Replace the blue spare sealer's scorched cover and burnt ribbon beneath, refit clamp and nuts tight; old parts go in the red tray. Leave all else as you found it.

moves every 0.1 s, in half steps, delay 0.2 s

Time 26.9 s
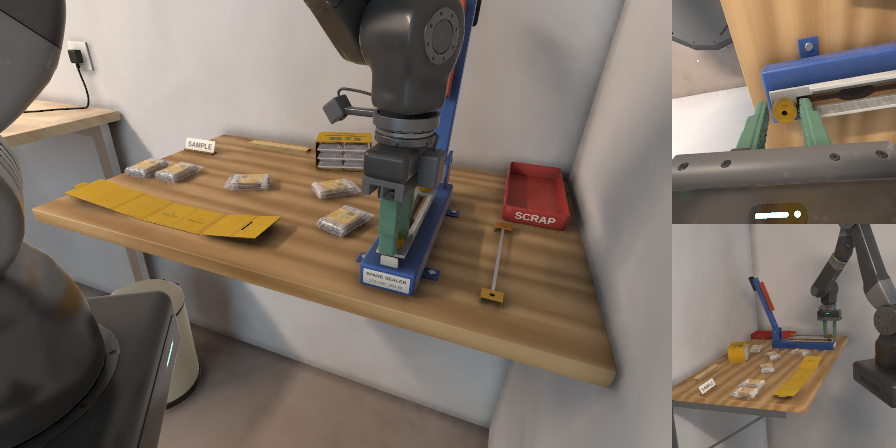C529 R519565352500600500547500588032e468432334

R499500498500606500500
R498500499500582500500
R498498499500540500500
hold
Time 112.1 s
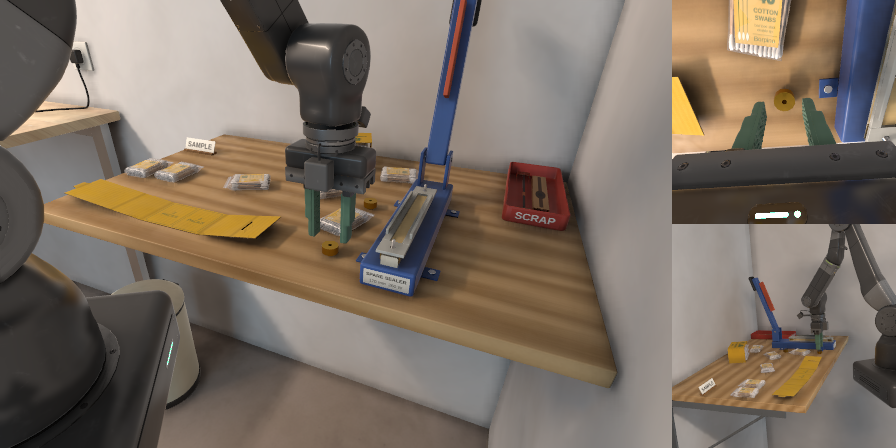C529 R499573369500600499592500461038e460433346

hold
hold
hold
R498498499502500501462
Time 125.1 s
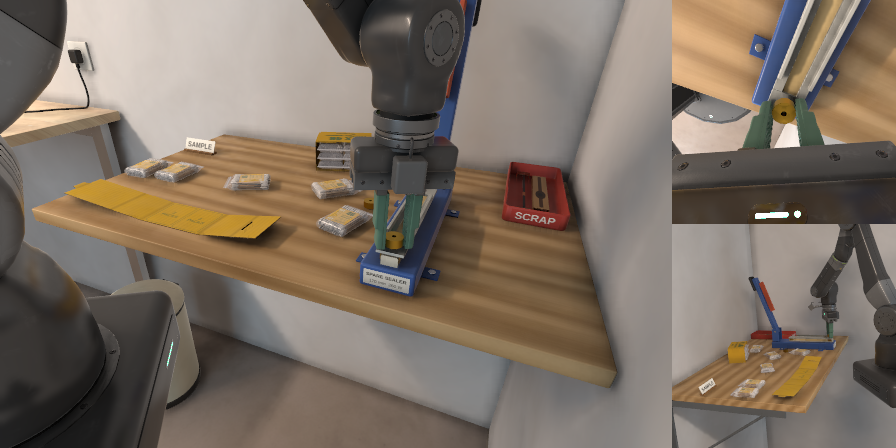C529 R519565353500600500600500496024e468432335

R498498499500618500500
R498498499500620500500
R498498499500620500500
R499498498500618500500
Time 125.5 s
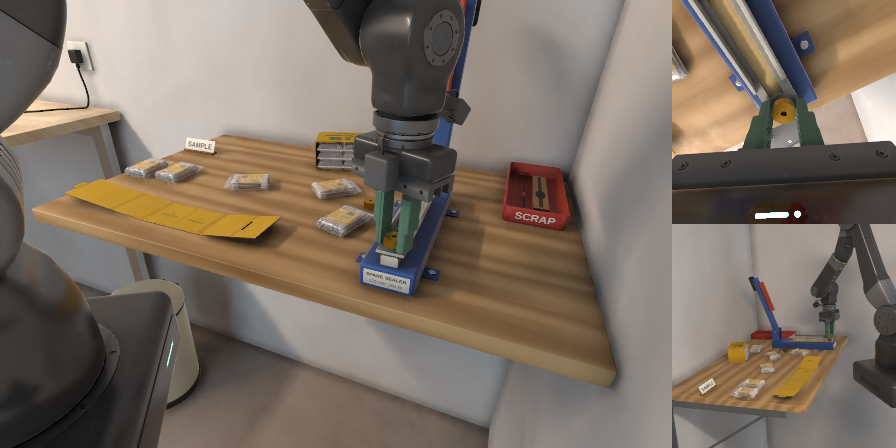C529 R519566353500600500560501420024e468432335

R499498498500618500500
R499498498500620500500
R499498498500620500500
R499498498500618500500
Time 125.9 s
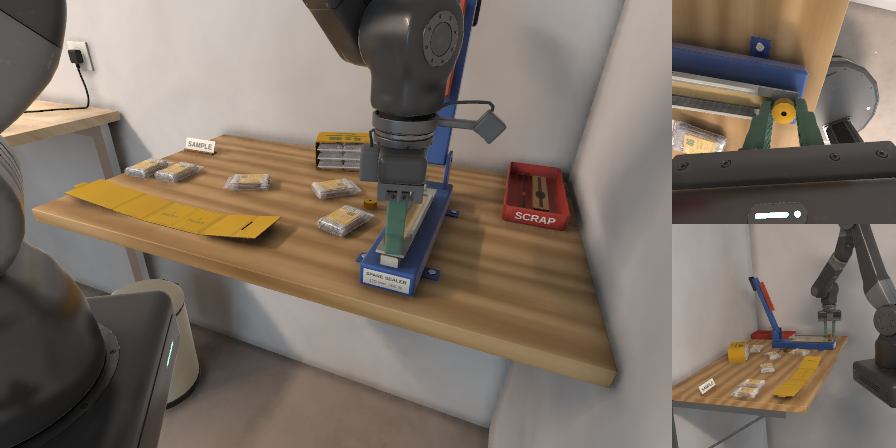C529 R519566353500600501475501403024e468432335

R499498498500618500500
R499498498500620500500
R499498498500620500500
R499498498500620500500
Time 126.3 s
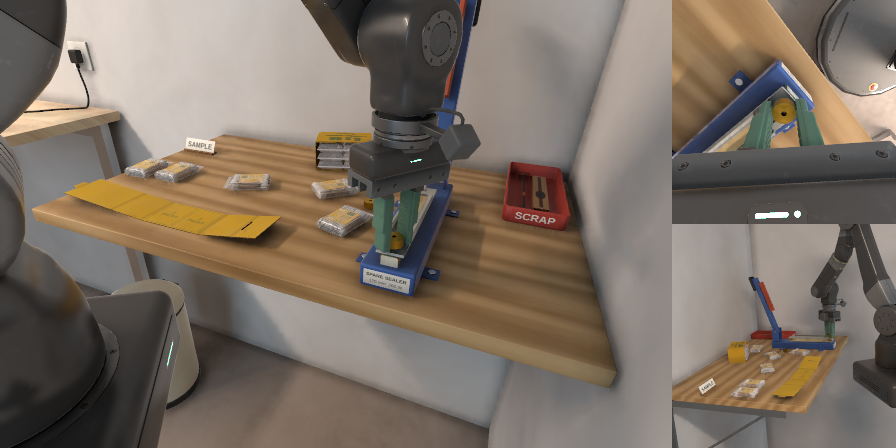C529 R519566353500600500409501459024e468432335

R499498498500618500500
R499496498500610500500
R499496498500570500500
R499496498500526500500
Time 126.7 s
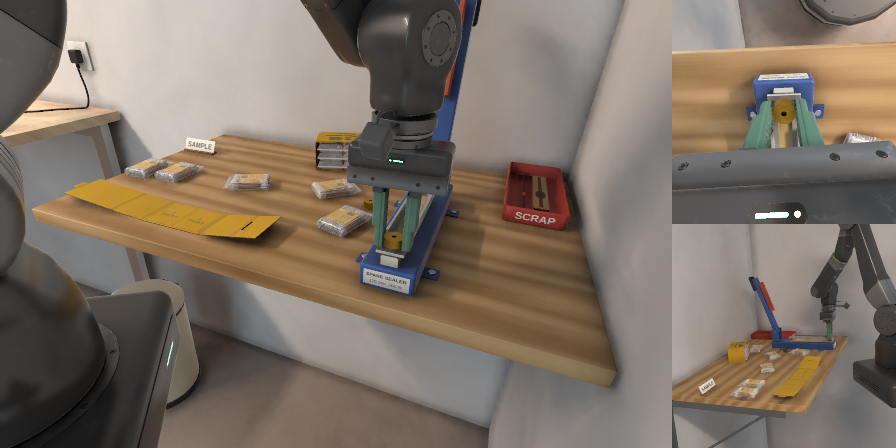C529 R519566353501600500406501535024e468432335

hold
hold
R499496498500500500510
R499496498500500500508
hold
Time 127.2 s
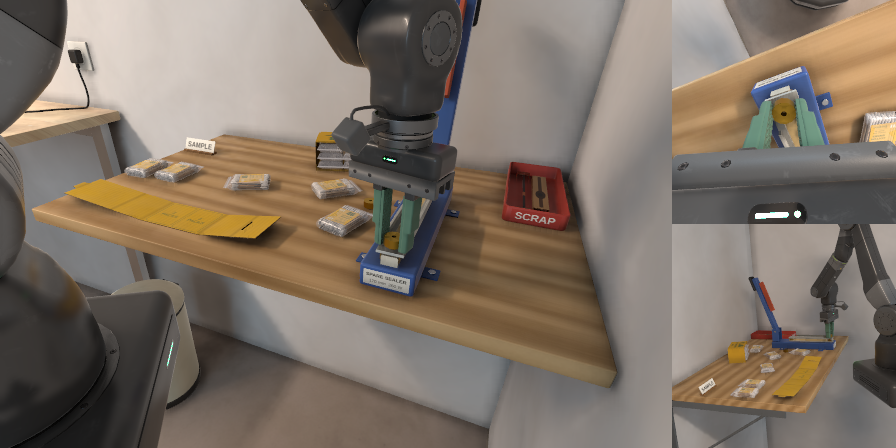C529 R519566353501600500422501562024e468432335

hold
R498500499500492500500
R498500499500450500500
R498500499500406500500
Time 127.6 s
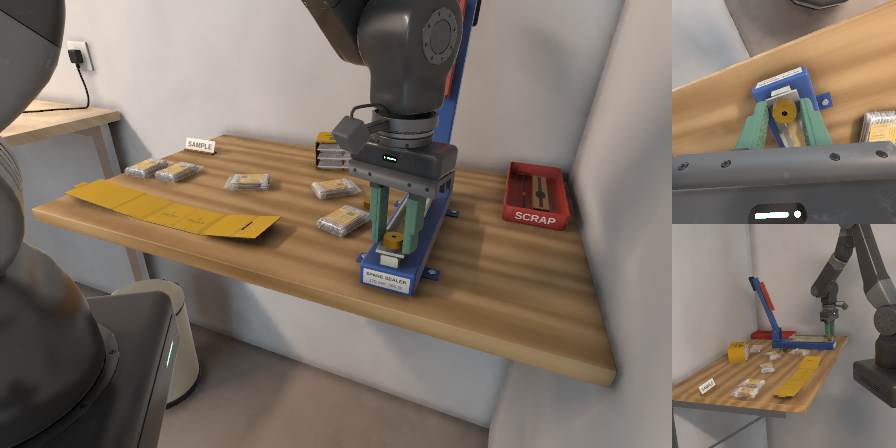C529 R519565352501600500422501562034e467432335

R498500499500386500500
R498500499500382500500
R499498498500382500500
R499498498499382502500
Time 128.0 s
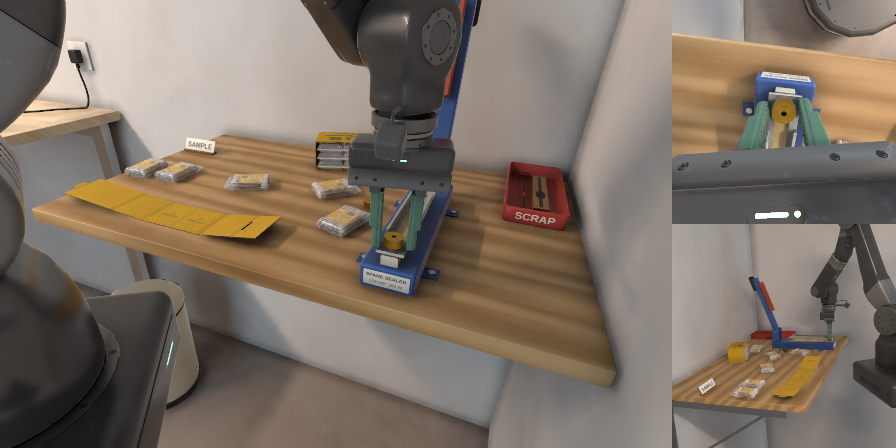C529 R519565353501600500400501509032e467432335

R498498499499382502500
R500500500500382500500
R499500498502382501500
R499498498500382500500
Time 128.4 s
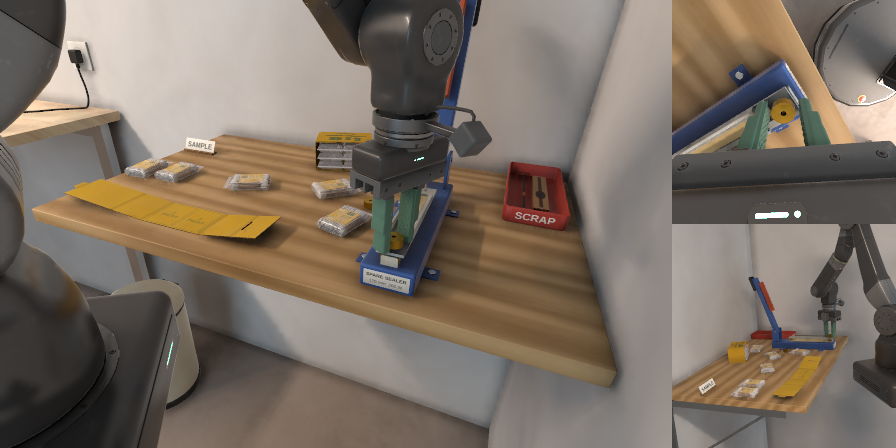C529 R519565353500600500430500428032e468432335

R498498499500382500500
R498498499500382500500
R499500498500382500500
R499500498500382500500
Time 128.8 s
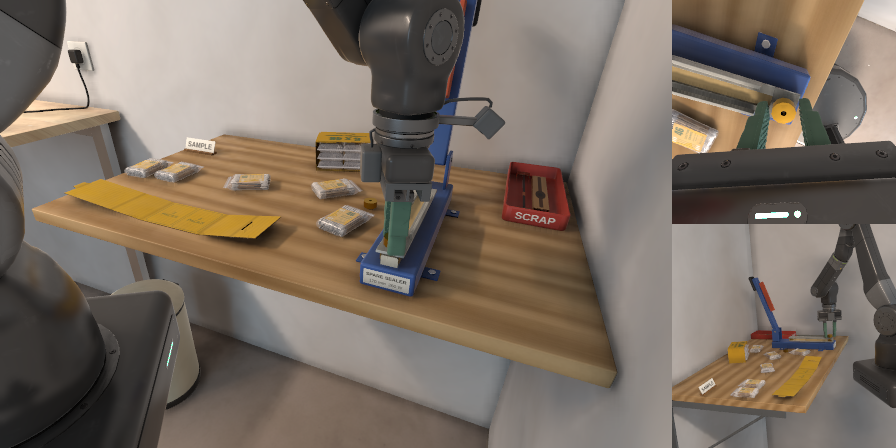C529 R519565353500600500500500400032e468432335

R498500499500382500500
R500498500500382500500
R500498500500382500500
R499498498500382500500
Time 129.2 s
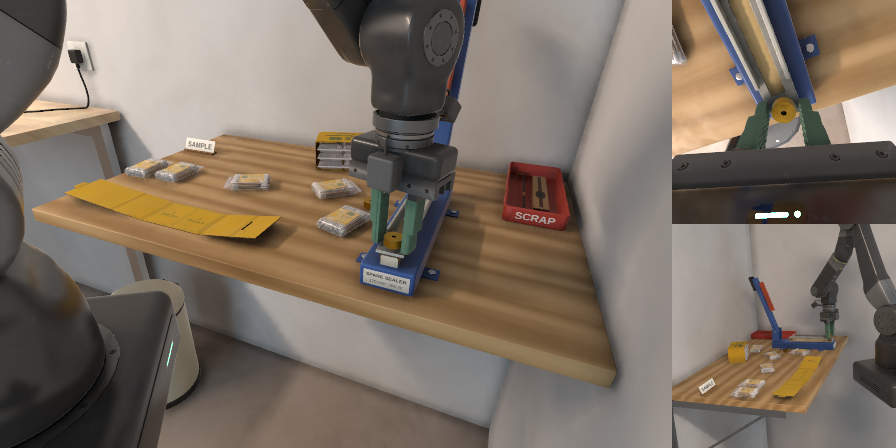C529 R519565352500600500584500446032e468432335

R499500498500382500500
R498500499500382500500
R498498499500382500500
R499498498500382500500
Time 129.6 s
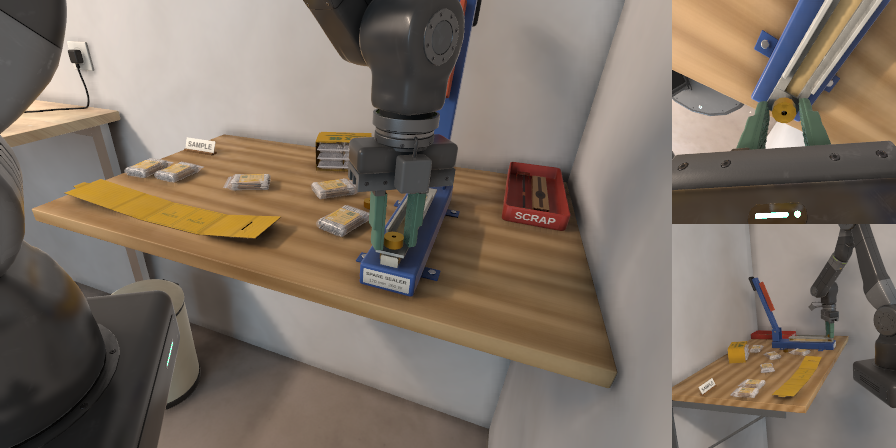C529 R519565352500600500595500531032e468432335

R499498498500382500500
R500500500500382500500
R500500500502382501500
R498498499502390501500
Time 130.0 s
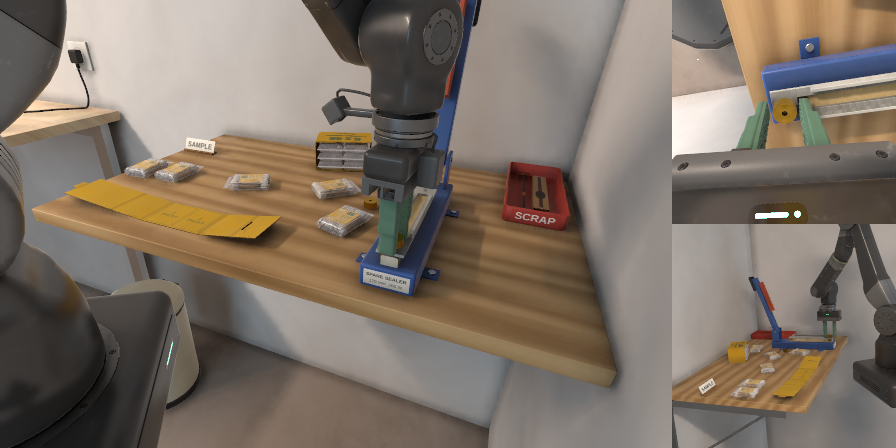C529 R519565352500600499536501593032e468432335

R499498498500430500500
hold
hold
hold
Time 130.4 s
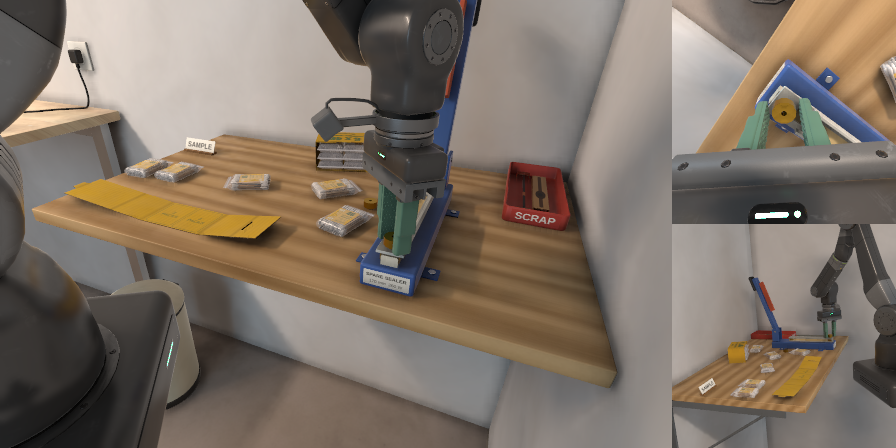C529 R519565352500600500464500593032e468432335

R498498499501500498468
hold
hold
hold
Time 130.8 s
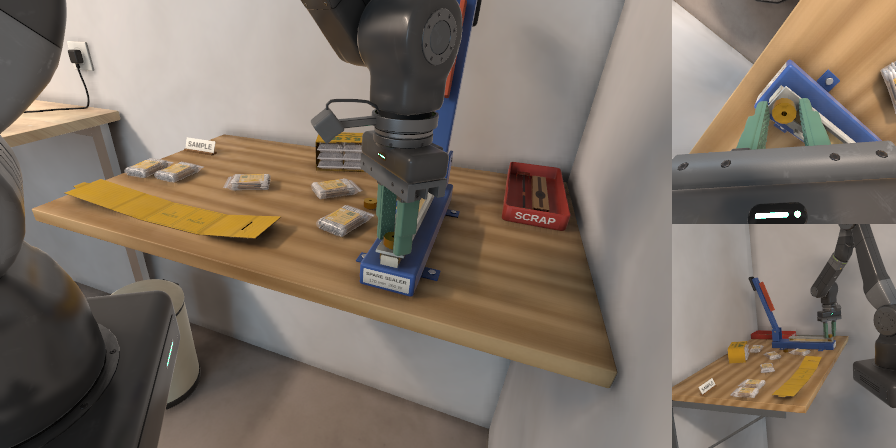C529 R519565353501600500462501593028e467432335

R501500498500526500500
R501500498500574500500
R501500498500608500500
R501500498500618500500
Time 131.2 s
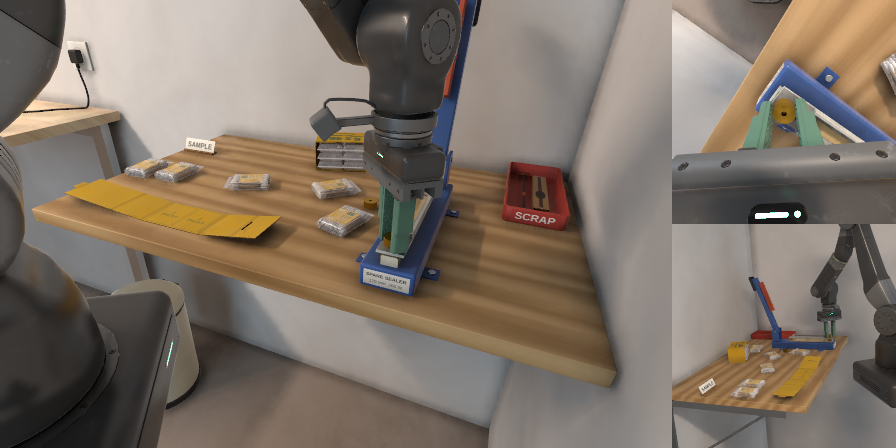C529 R519565353501600500476501597023e467432335

R501500498500618500500
R499500498500618500500
R499500498500618500500
R499500498500618500500
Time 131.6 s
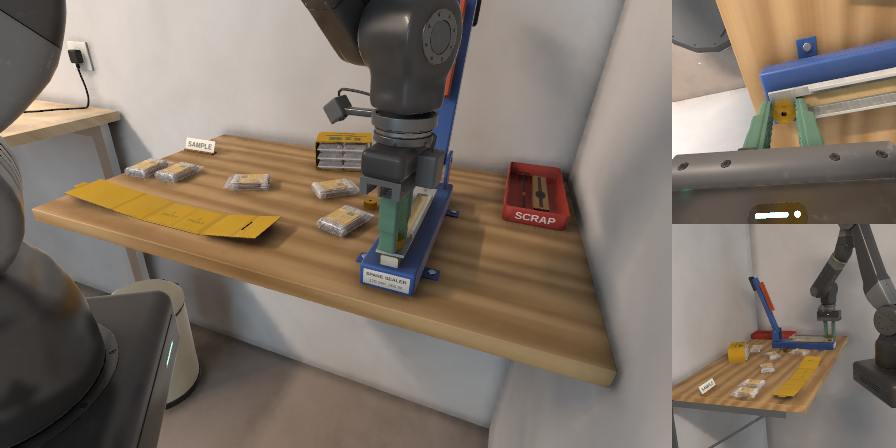C529 R519565353500600499559501581023e468432335

R499500498500618500500
R499500498500620500500
R499500498500620500500
R499500498500618500500
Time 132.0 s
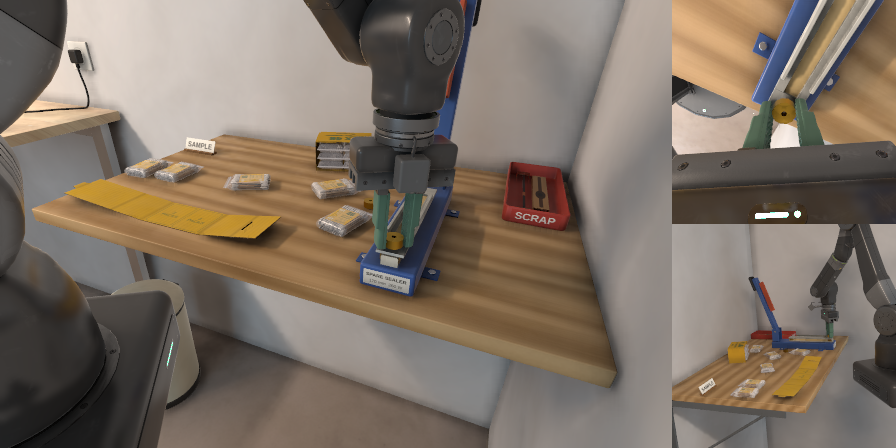C529 R519565353499600500600501505023e468432335

R499500498500618500500
R499500498500618500500
R499500498500618500500
R499500498498618499500
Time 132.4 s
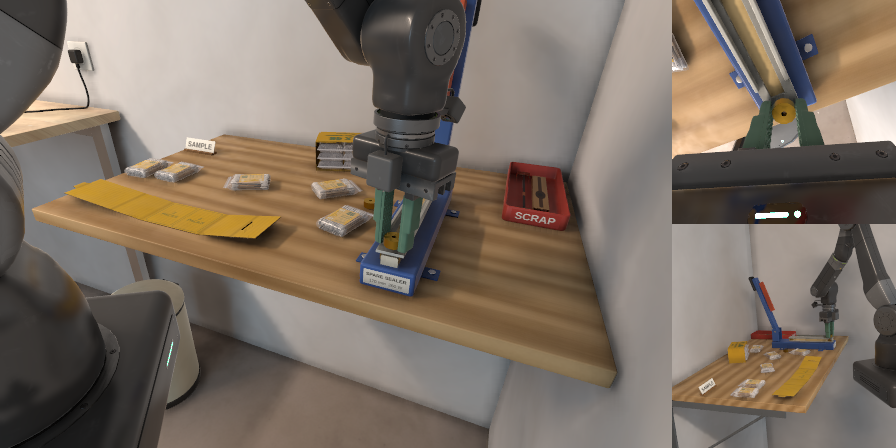C529 R519565353499600500567501425023e468432335

R499500498498618499500
R498500499500618500500
R498500499500618500500
R498500499500618500500
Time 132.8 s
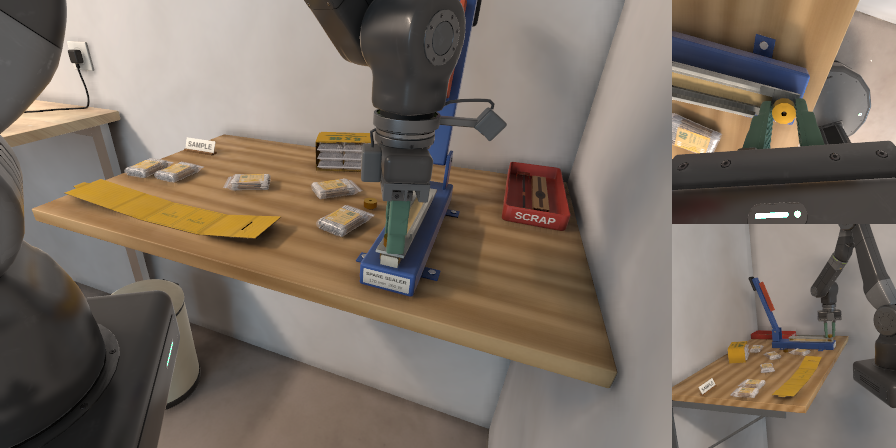C529 R519565353500600500484500401023e468432335

R498500499500618500500
R498500499500618500500
R498500499500618500500
R498500499500618500500
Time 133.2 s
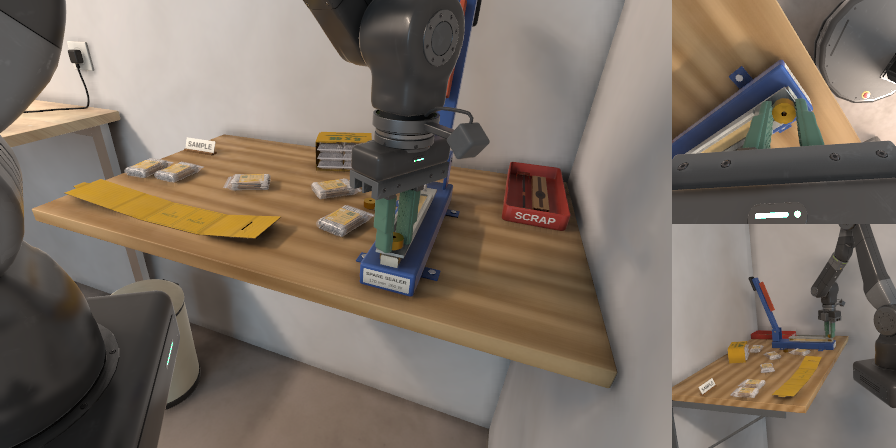C529 R519565352500600500414500450023e468432335

R498500499500618500500
R498500499500618500500
R498500499500592500500
R500500500500546500500
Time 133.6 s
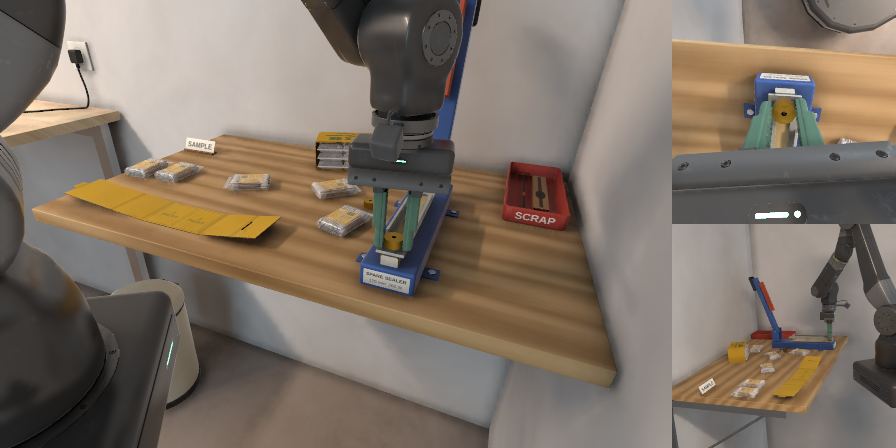C529 R519565352500600500406500535023e468432335

hold
hold
R500500500500500500514
hold
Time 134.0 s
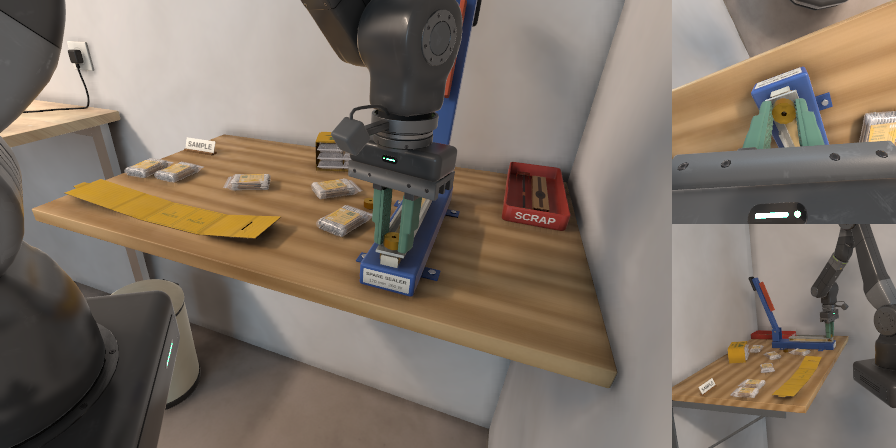C529 R519565352500600500422500562023e468432335

hold
hold
hold
hold
R498494499
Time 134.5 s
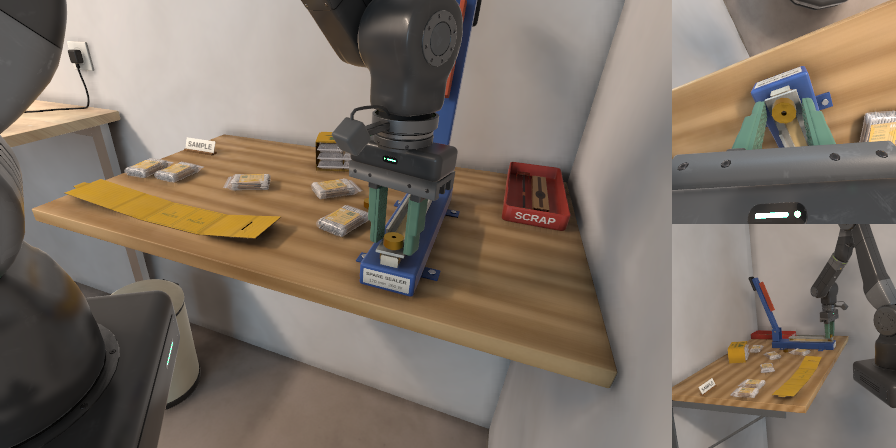C529 R519566353500600500422500562037e468432335

R497474503
R497454511500494500500
R498458522500462500500
R498474535500426500500
R499490546500406500500
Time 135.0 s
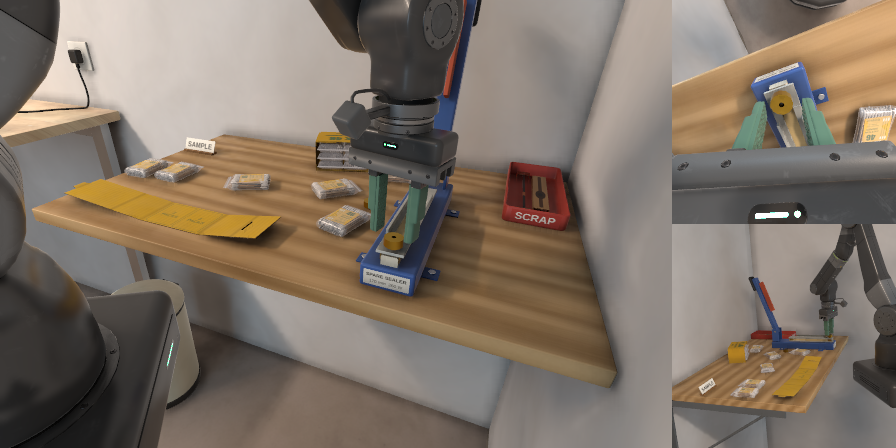C529 R519560354500600500421500561037e464430333

R497498553500398500500
R495500557500396500500
R495502557500396500500
R498502556502398501500
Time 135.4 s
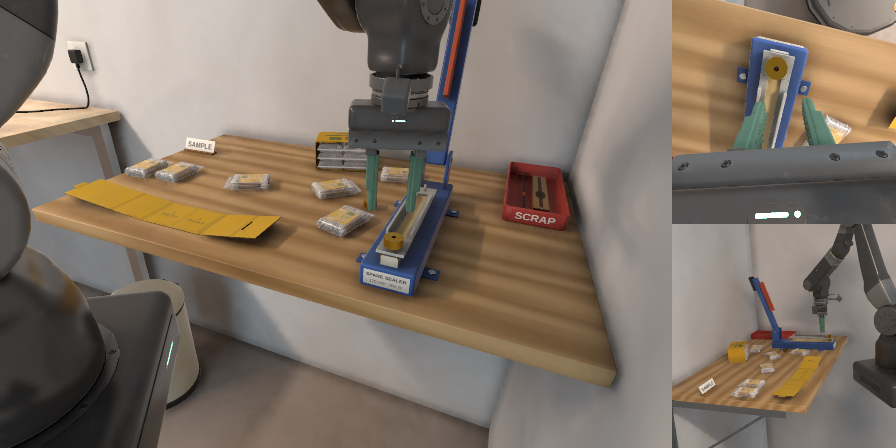C529 R519557364501600500400501500037e462430336

R498502556501398502500
R495502557500396500500
R495502557500396500500
R495500557500396500500
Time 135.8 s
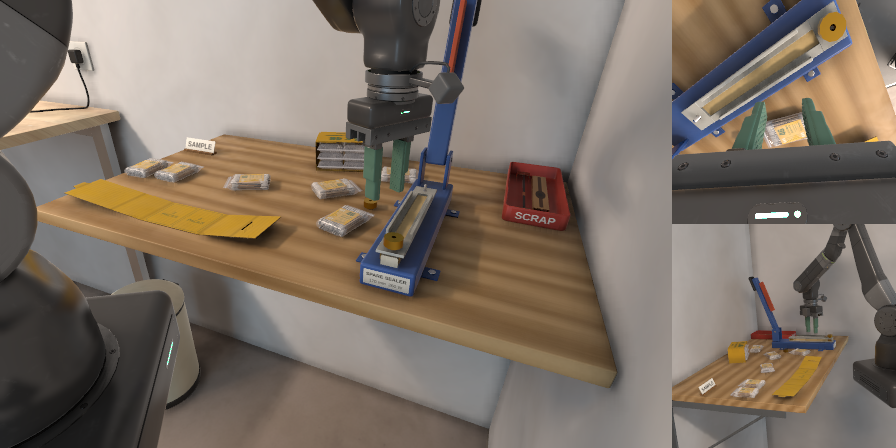C529 R518558376500600500428500430037e464433342

R498500556502398501500
R498502556502398501500
R496502555500396500500
R496502555500396500500
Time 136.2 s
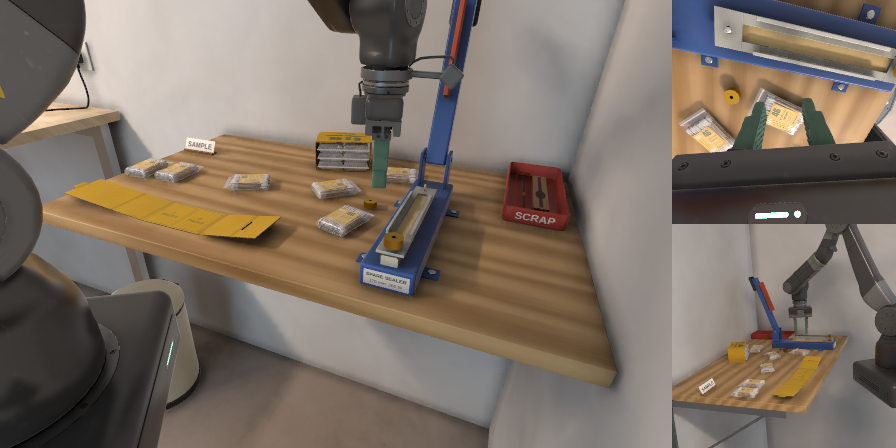C529 R518558389500600500498500400037e464436349

R497500558502398501500
R497500553502404501500
R497500545500414500500
R499500525500448500500
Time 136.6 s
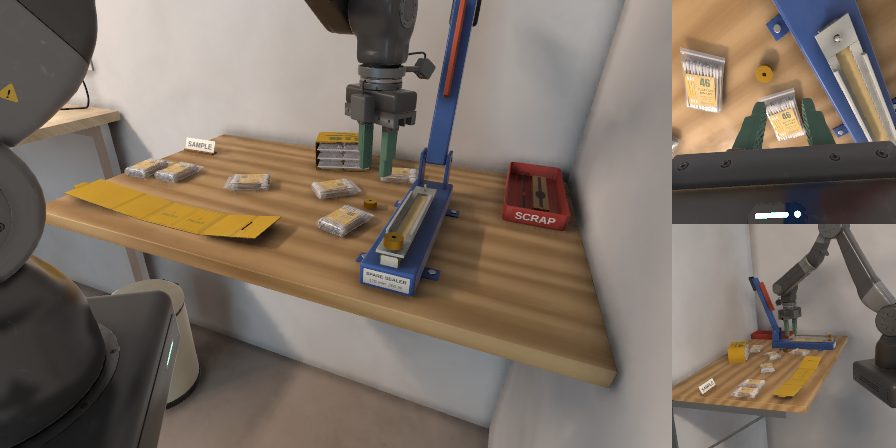C529 R517559402499600500569500427037e465439356

hold
hold
R499498498501500498500
hold
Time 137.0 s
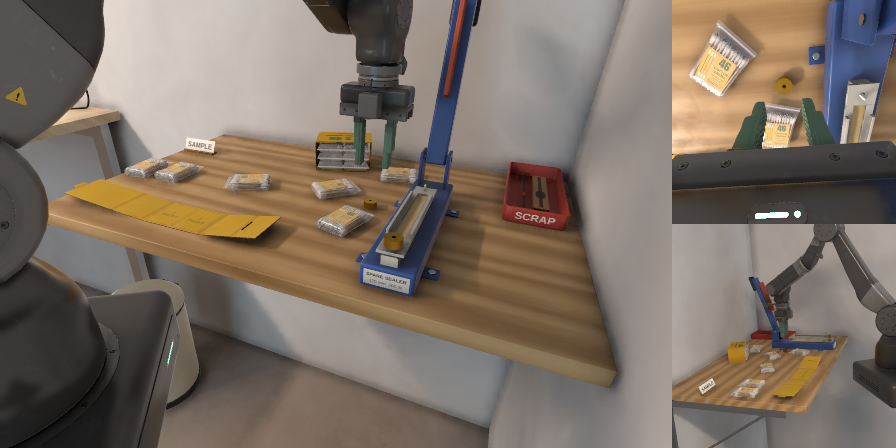C529 R517559409499600499592500461037e465442360

hold
R499532498
R497566497
R499578498
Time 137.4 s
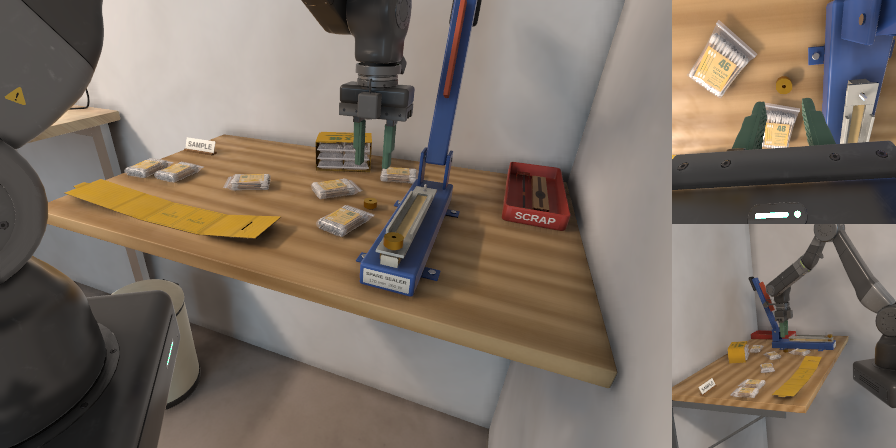C529 R517559409500600500592500461037e465442359

R499568498
R499550498
R499532498
R499516498
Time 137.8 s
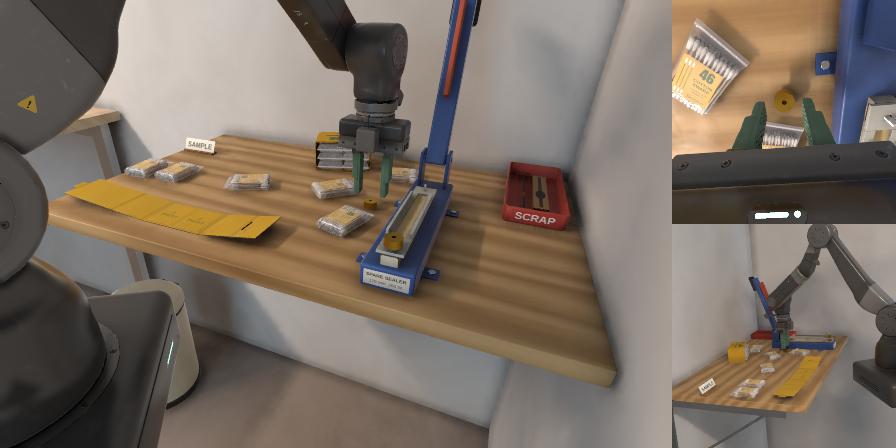C529 R517574408500600499592500461037e469448366

hold
hold
hold
R499498498500500500462
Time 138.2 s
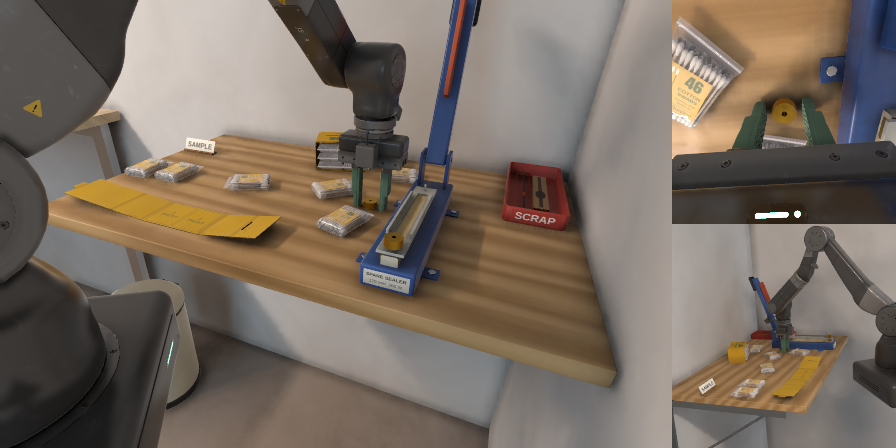C529 R517579408500600500592500461037e471450369

hold
hold
hold
hold
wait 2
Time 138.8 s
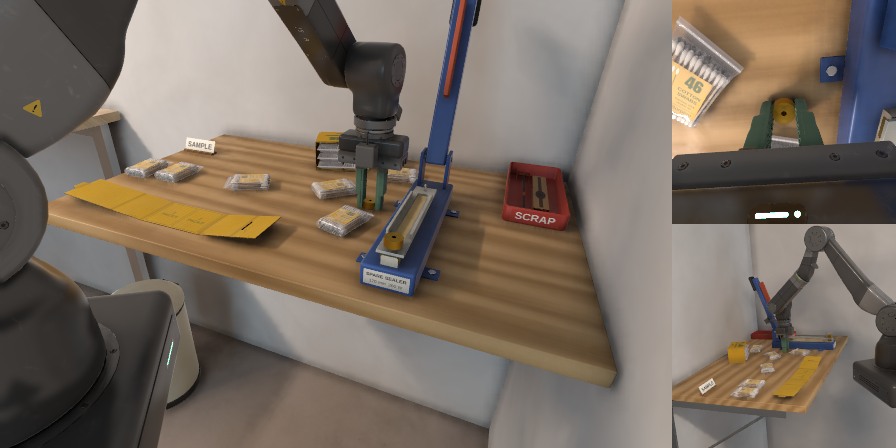C529 R517579408500600499592500461022e471450369

hold
R499468498
R499434498
R499410496
R500406494500496500500
R503428489500478500500
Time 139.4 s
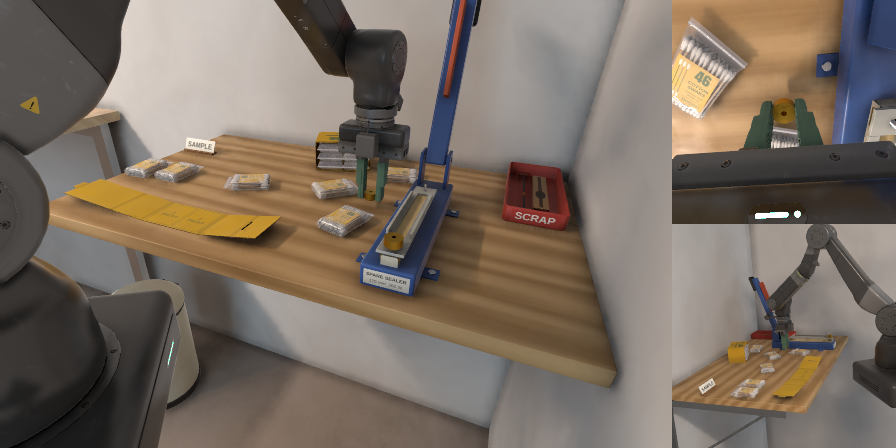C529 R517572408500600500592500461022e469447365

R506458481499456502500
R506482479499430502500
R509492478500408500500
R513498477500400500500
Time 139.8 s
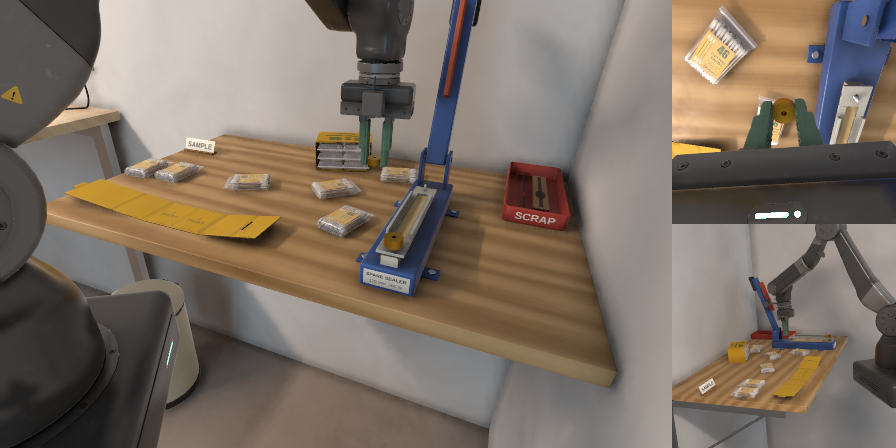C529 R518558406500600499597500477022e465440358

R518498480500398500500
R526500483500398500500
R532500484500398500500
R538498486502398501500
